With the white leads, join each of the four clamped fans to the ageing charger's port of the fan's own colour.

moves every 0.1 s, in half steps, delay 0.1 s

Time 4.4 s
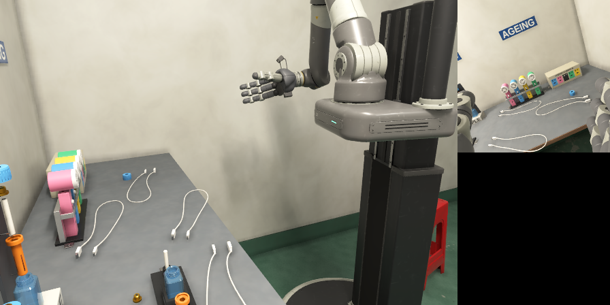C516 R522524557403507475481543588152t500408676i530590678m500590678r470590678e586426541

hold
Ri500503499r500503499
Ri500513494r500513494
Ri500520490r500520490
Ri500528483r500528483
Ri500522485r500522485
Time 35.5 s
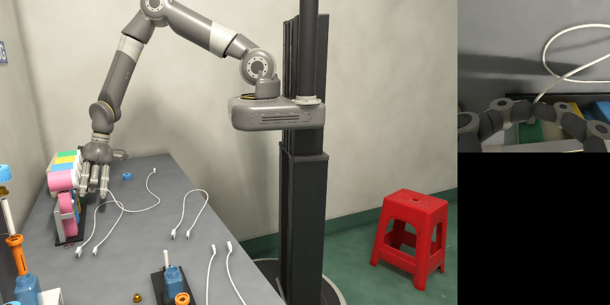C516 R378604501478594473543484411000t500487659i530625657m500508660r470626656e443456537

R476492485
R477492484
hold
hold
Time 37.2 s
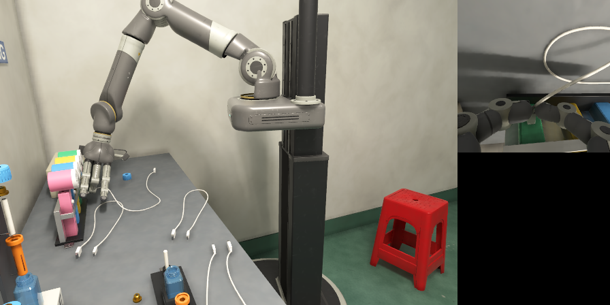C516 R378604502477593473544485411005t500485658i530621660m500514660r470625657e443455539

R503494501i500505496m500499500
R508486505m500498500
R520480508i500505496
R535480513
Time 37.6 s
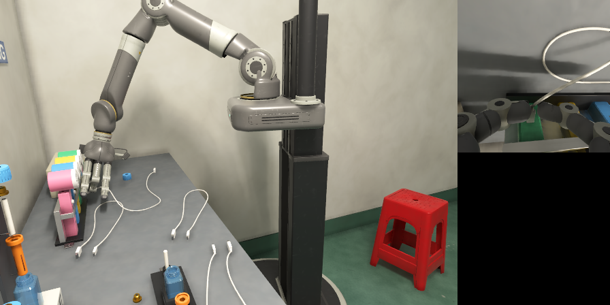C516 R380602502477593473544485411006t500485658i530623659m500514660r470625657e445453540

R548486519i500501499
R551490519
R535494513
hold
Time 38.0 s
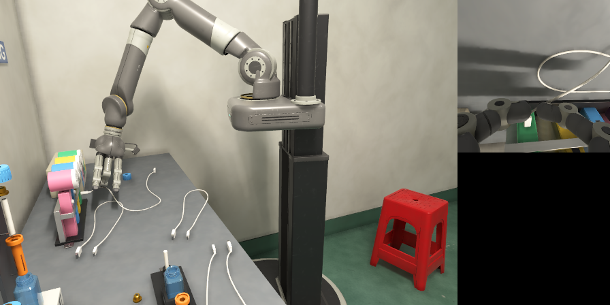C516 R390599506477593473544485411005t500485658i530625657m500513660r470625657e450448546

hold
hold
R515496526497504507500
R530490552493508512500
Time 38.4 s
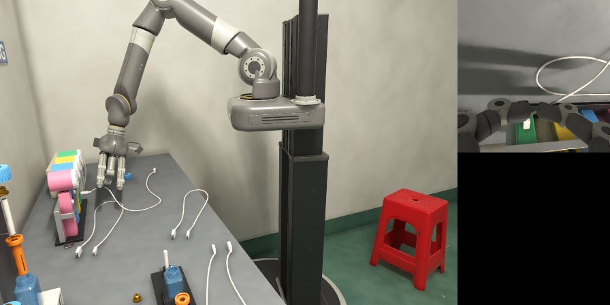C516 R390599506476593472544485411005t500485658i530625657m500513660r470625657e451448549

R534488574493512512500
R532490582493516512500
R530494590495516510500
R530496605497518507500
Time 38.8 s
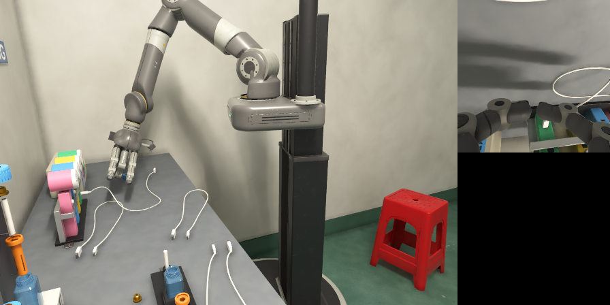C516 R397597523465589472535484408005t500485658i530625657m500513660r470625657e462448573

R527500611498518504500
R523504609498518501500
R523508609500518500500
R522510610499516498500
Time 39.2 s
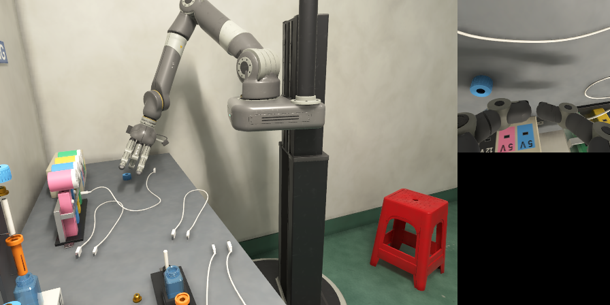C516 R403597547459588476523484404005t500485658i530625657m500513660r470625657e475450589

R520514604501516497500
R516518594501514497500
R513520575501510497500
R512522554501506497500
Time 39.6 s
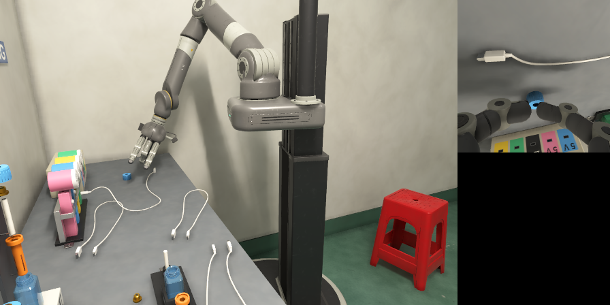C516 R407600570458589480512483402005t500485658i530625657m500513660r470625657e483453598

R506516532
R500508512
R501502502
hold
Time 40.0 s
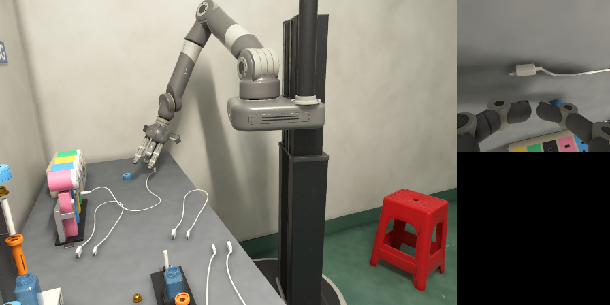C516 R408603576459589481510483402005t500485658i530625657m500513660r470625657e484455600

hold
R500528500
R500554500501500497500
R500552500
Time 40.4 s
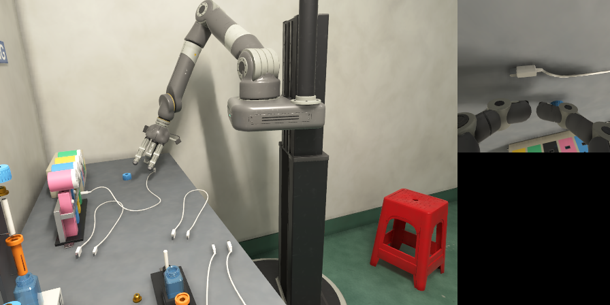C516 R408607576459589481510484402005t500485658i530625657m500513660r470625657e481460601

R500536500
R514518500
R527506501
R533504502
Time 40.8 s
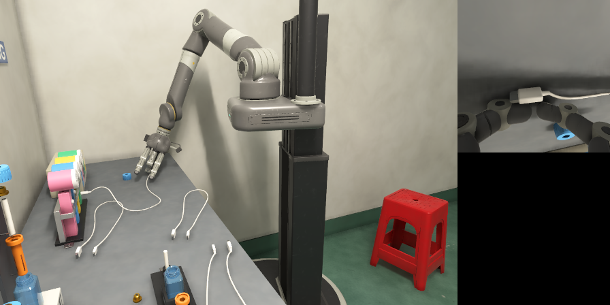C516 R410613576460590481510484402004t500486656i530625657m500513660r470625657e481463604

R534502501t500498502
R534502501t500498503
R530500502
R516490502
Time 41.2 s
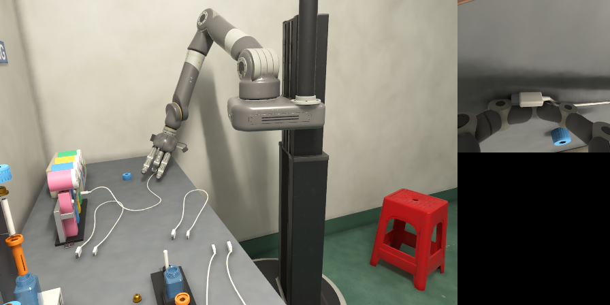C516 R416613576460590481510484402004t500486657i530625657m500513660r470625657e486463606

R500480500t500497502
R494484499t500499500
hold
Rt500501499
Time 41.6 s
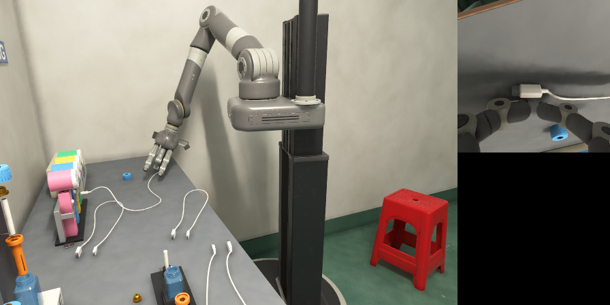C516 R417611576460590481510484402006t500484659i530625657m500513660r470625657e487460605

hold
R500496500500504500500
R502484496501524502500
R506472494501546502500e494466476
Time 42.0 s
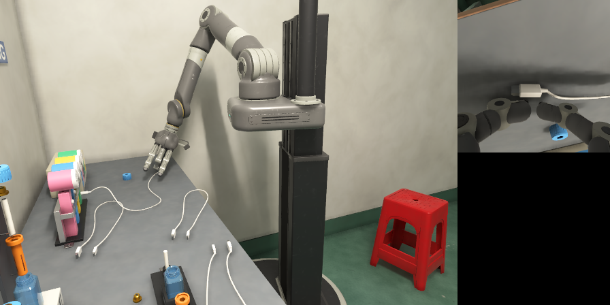C516 R417610577459590483506484402006t500485658i530625657m500513660r470625657e486458603

R507470493501558502500e487466470
R506476494502560503500e478474469
R505482492504560502500e468482466
R505486492504562502500e460486464
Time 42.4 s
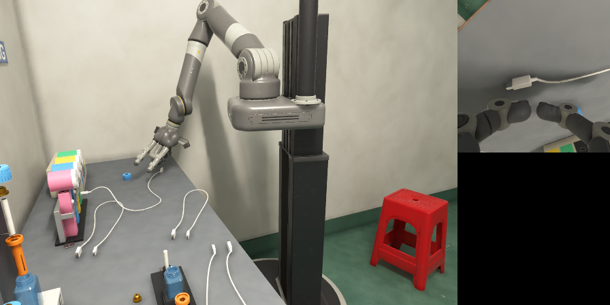C516 R418604576454589503464484408005t500485658i530625657m500513660r470625657e482452597

R506488491503562501500e455490460
R505490492504562499500e450492456
R501492494503562498500e447494451
R500492493501560497500e449492447
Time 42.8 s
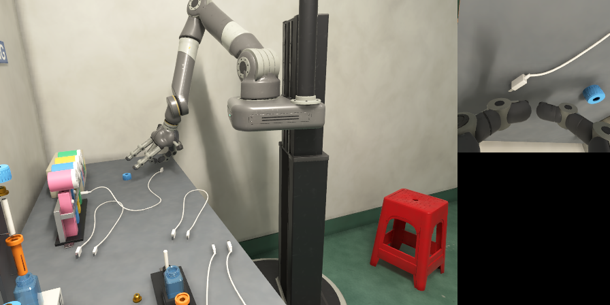C516 R420602575461588526425486435005t500485658i530625657m500513660r470625657e472451588

R501494494498560497500e457492449
R502498496495560496500
R501502497490560495500e477498472
R500506500482556495500
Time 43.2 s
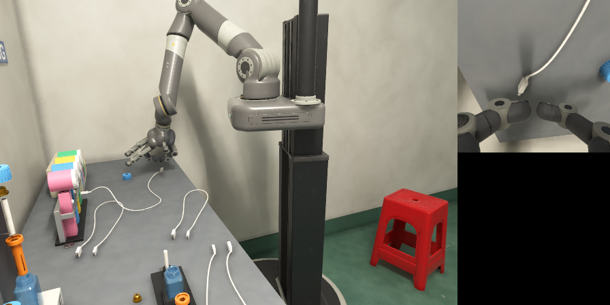C516 R421601574478590537404486476005t500485658i530625657m500513660r470625657e465449579

R503516505473546496500
R504520509470532498500
R502514506478516500500
hold
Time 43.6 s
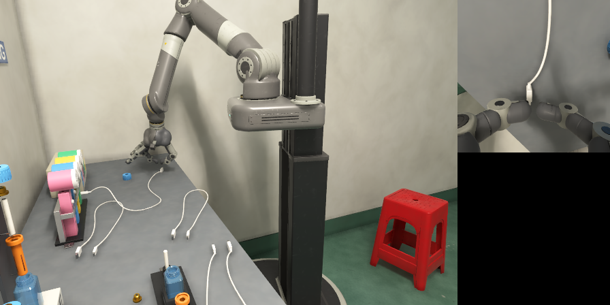C516 R422604575491596525401488509005t500485658i530625657m500513660r470625657e468451584

hold
hold
R499512506500496500500
R497526509501492502500e493526519
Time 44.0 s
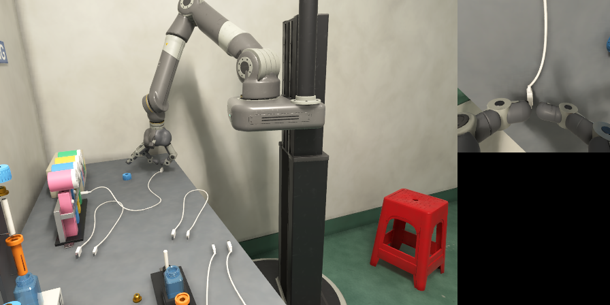C516 R421605575491597523401488509005t500485658i530625657m500513660r470625657e468452585

R497532507
R499528503500498500500
R507516500
R512508500
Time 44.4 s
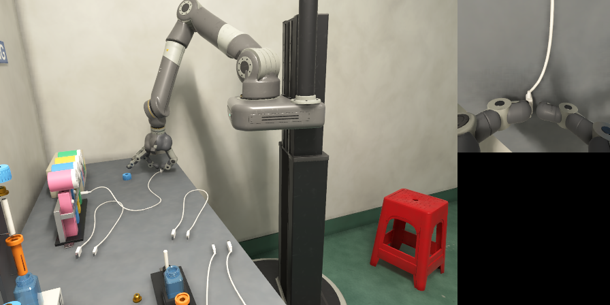C516 R421610576490597523401488506004t500486656i530625657m500513660r470625657e466456587

R514506500t500498502
R516504502t500497503
R513502501t500499501
R512500500
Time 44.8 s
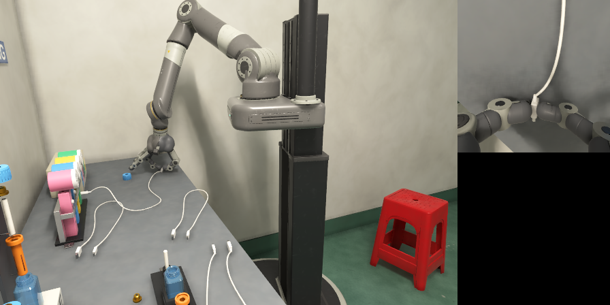C516 R424611576490597523401488506005t500485658i530625657m500513660r470625657e467456588

R509502499
R507504500
R507506500
R504504499
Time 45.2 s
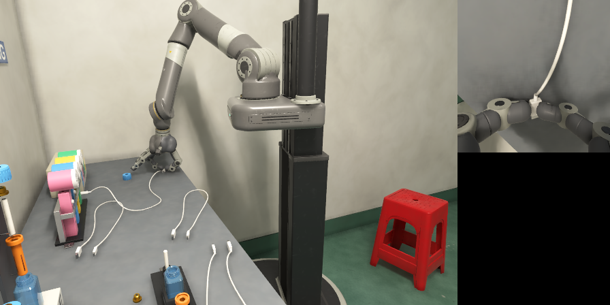C516 R426612576490597523401488506005t500485658i530625657m500513660r470625657e467457589

hold
hold
R498502494500500493500
R496502486500500488500m500500501
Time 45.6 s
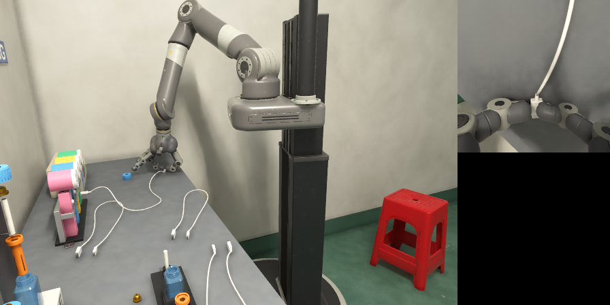C516 R427612576490597523401488506005t500485658i530625657m500513659r470625657e466457588

R493504483499500491500
R495506484
R498506489
R498508494
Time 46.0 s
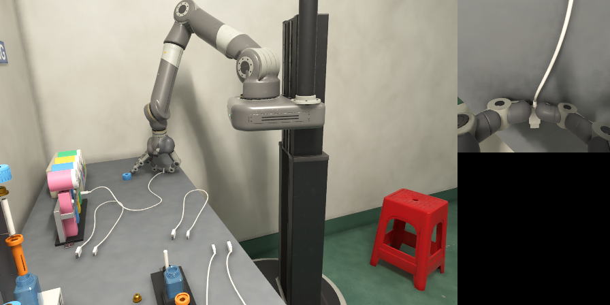C516 R426613573495597523400494506004t500485658i530625657m500512659r470625657e463457585

R500508500
hold
R501504504
R499506503
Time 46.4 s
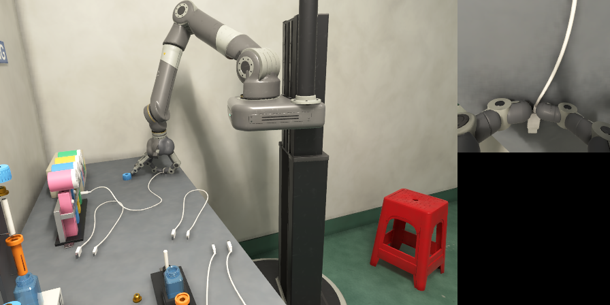C516 R426614572495597523400494506004t500485657i530625657m500513660r470625657e463458585

Rt500499501
hold
Rt500499502
hold
R499504503500502500500t500502502m500496500
R498504501500512500500t500503501m500495500
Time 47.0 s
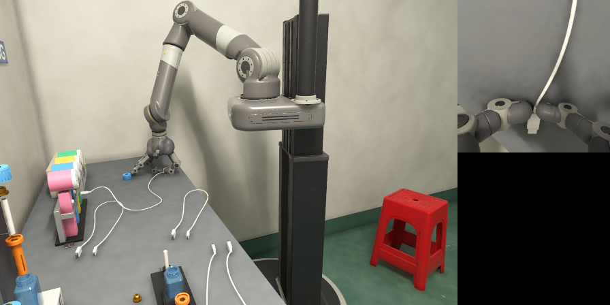C516 R426614572496597522400494507003t500486657i530625657m500512660r470625657e463458585

R497504502500522500500t500504501m500495500e494508499
R496506501500516500500t500499501m500499500
Rt500501500i500498501m500496498r500498502
Rt500503498i500494505m500492496r500493506
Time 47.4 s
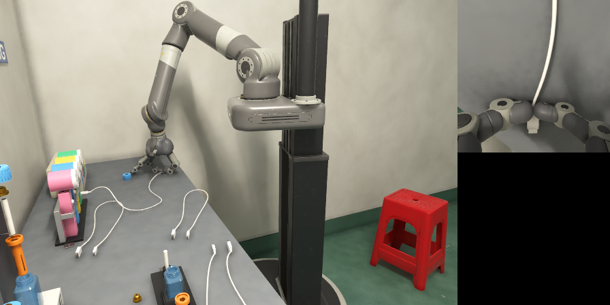C516 R425614573498597522402494517000t500487657i530624658m500509660r470624657e462459585

R498504501t500505498i500493506m500490495r500493506
Ri500492506r500492506
Ri500492506m500491495r500492506
Rt500507497i500492506m500488493r500492506
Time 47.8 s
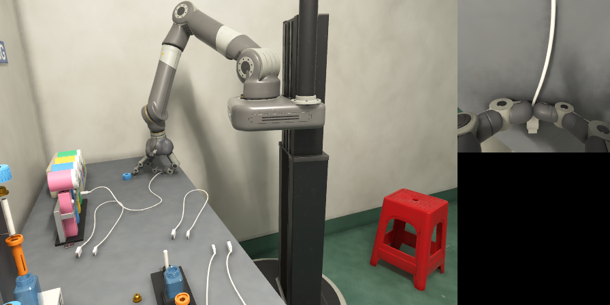C516 R425614573498597522402494517000t500487657i530618662m500509660r470615665e462459585

R500498500t500512493i500492506m500481487r500492505
R500490500t500515491m500476483r500492505
R500476500t500515490i500492505m500475482r500492505
R500466500t500515490i500492505r500492505
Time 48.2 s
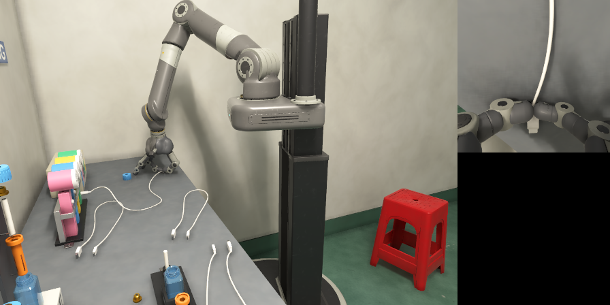C516 R425611573498597523402494517000t500488657i530611668m500509661r470606671e464456584

R500476500t500514491i500492505m500476483r500492504
Rt500511493i500492505m500481487r500494503
Rt500508496i500492505m500486491r500494503
R500500500t500507496i500492504m500487492r500495502
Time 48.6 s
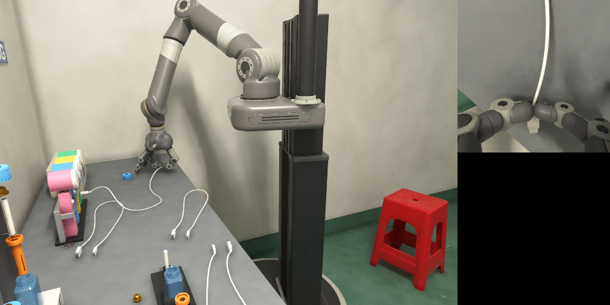C516 R425608573498597523402494517000t500488657i530601674m500509661r470597675e465454584

Ri500509494r500509495
Ri500515491r500515491
Ri500515491r500515491
Ri500514490r500515490
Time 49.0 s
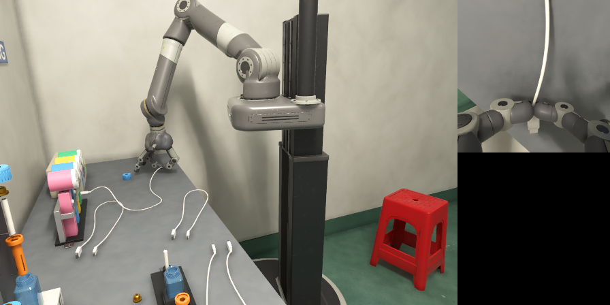C516 R425608573498597523402494517000t500488658i530612667m500509661r470608669e465454584

Ri500512490r500514490
Ri500511490r500512491
Rr500509492
Rr500506495
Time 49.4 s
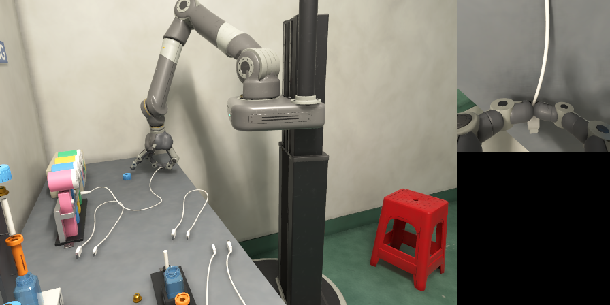C516 R425608573498597523402494517000t500488658i530624657m500509661r470623658e465454584

hold
hold
R490476480509488499500
R479454461517474501500e486468449
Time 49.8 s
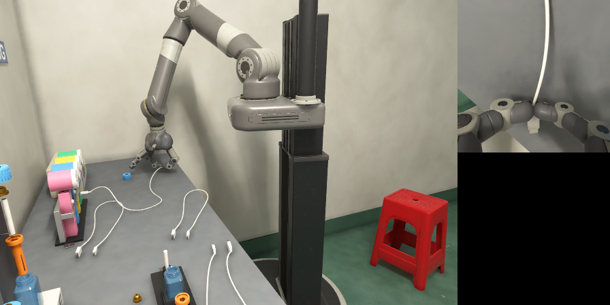C516 R424606571497597525401494513000t500488658i530626655m500509661r470626655e464452581

R468446454520460501500e488466446
R459450460520446501500e491470453
R456462469517442503500e496478469
R455472475513440506500e503486486
